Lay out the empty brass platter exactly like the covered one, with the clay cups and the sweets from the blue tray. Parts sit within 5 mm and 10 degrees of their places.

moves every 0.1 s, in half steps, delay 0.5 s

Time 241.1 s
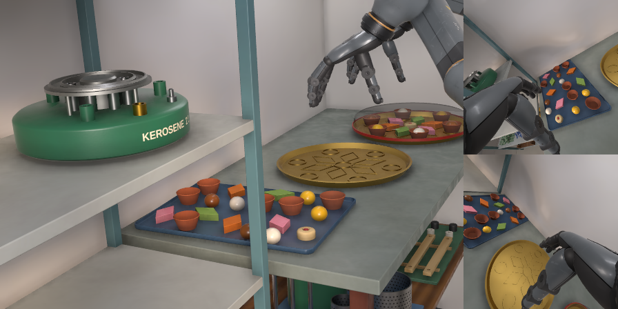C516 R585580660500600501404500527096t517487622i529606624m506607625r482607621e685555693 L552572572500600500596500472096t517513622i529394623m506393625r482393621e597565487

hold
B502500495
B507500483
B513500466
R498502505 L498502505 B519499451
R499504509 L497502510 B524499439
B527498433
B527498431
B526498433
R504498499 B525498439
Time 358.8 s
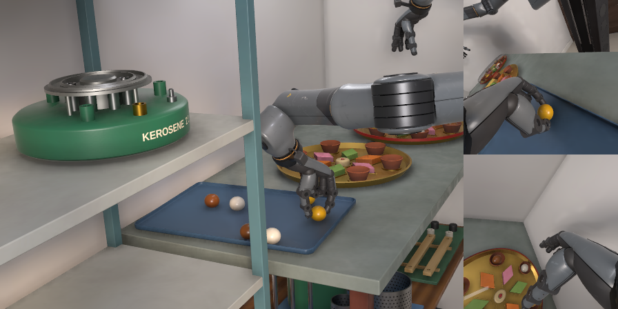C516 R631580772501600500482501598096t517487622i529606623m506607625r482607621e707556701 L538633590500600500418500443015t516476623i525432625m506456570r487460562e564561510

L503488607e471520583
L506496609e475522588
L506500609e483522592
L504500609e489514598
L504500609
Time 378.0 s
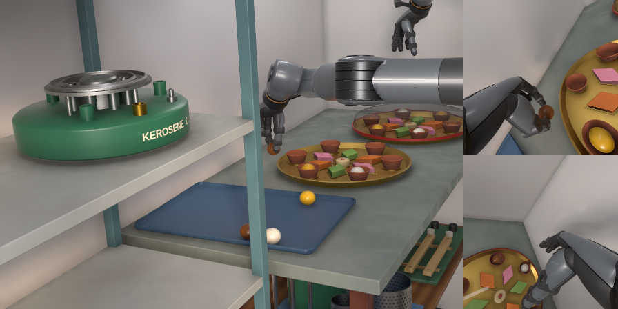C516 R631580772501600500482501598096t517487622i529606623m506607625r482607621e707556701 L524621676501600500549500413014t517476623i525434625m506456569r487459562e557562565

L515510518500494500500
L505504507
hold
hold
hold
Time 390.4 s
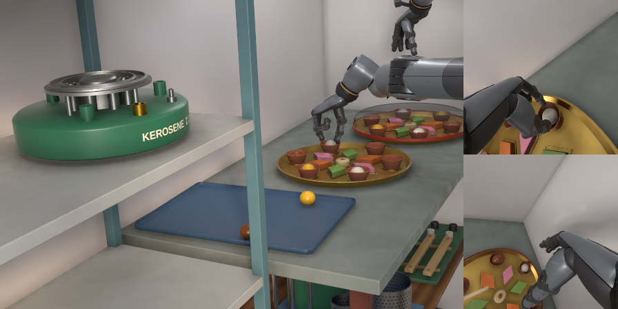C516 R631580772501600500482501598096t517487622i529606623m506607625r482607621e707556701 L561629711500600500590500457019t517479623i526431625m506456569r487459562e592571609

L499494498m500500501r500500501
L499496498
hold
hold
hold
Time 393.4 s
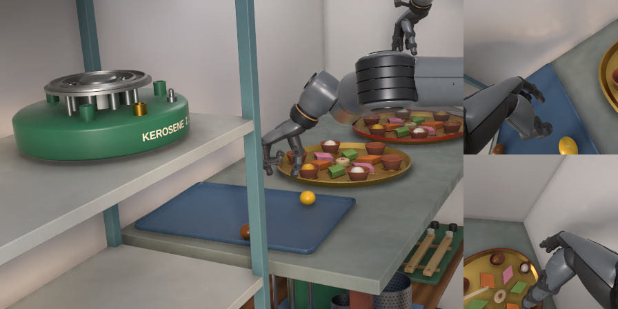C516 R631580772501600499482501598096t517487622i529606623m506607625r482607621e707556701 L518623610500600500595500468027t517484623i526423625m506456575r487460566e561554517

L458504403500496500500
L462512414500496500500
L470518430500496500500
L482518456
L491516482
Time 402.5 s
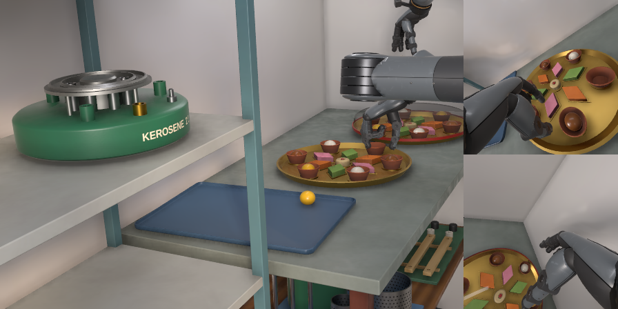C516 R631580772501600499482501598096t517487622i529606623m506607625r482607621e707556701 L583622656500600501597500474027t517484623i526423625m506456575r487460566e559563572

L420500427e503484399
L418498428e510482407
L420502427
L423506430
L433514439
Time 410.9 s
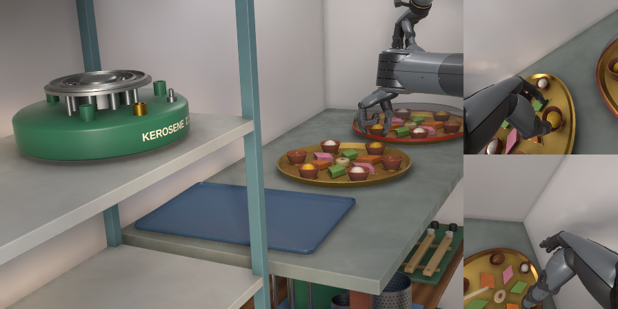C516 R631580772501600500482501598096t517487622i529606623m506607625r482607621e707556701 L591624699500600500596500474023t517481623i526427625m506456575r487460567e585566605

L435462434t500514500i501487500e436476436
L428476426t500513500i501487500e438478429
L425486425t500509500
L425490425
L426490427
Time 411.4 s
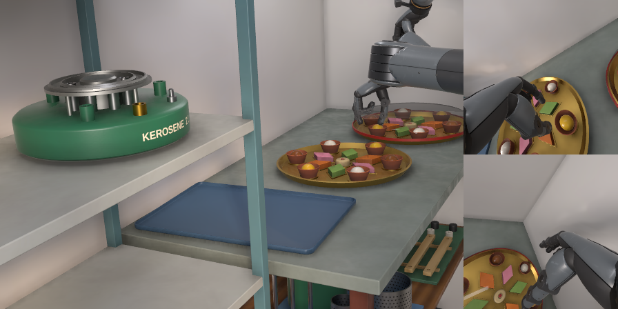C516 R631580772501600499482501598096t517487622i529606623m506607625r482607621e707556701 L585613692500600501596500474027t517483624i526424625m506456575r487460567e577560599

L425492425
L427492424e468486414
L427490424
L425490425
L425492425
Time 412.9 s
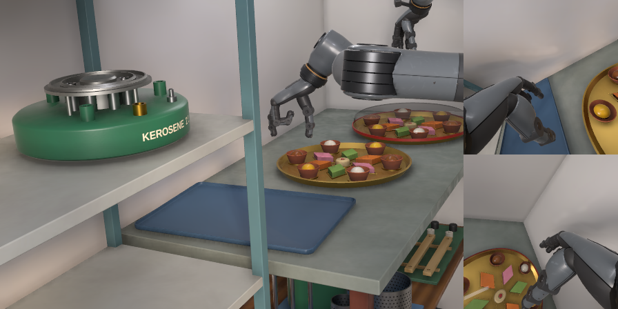C516 R631580772501600500482501598096t517487622i529606623m506607625r482607621e707556701 L526604632500600500596500473046t516496624i527411625m506456575r487460567e556553534

hold
hold
hold
hold
hold
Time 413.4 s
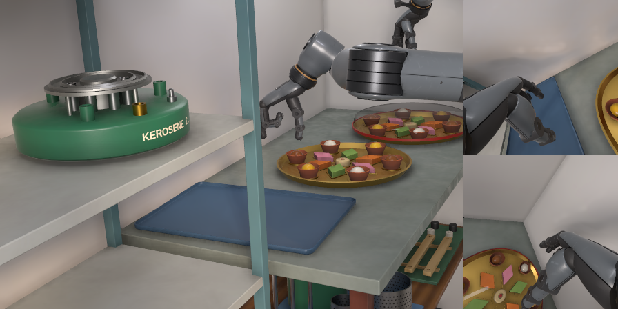C516 R631580772501600500482501598096t517487622i529606623m506607625r482607621e707556701 L522603629500600500596500474046t516496624i527411625m506456575r487460567e557552530

hold
hold
hold
hold
hold
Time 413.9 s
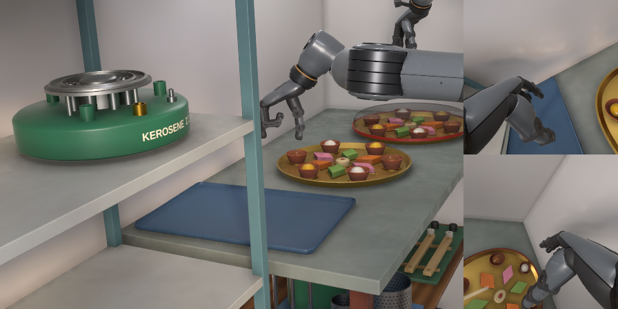C516 R631580772501600500482501598096t517487622i529606623m506607625r482607621e707556701 L522603629500600500596500474046t516496624i527411625m506456575r487460567e557552530

hold
hold
hold
hold
hold
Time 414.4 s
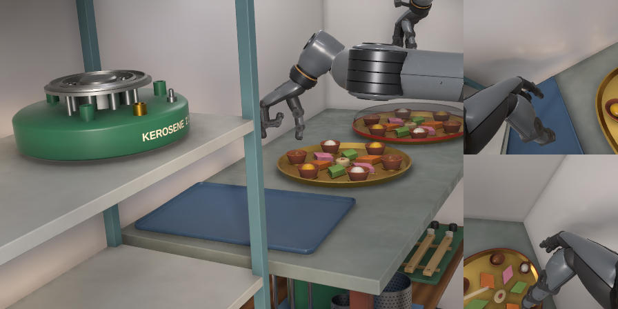C516 R631580772501600500482501598096t517487622i529606623m506607625r482607621e707556701 L522603629500600500596500474046t516496624i527411625m506456575r487460567e557552531

done
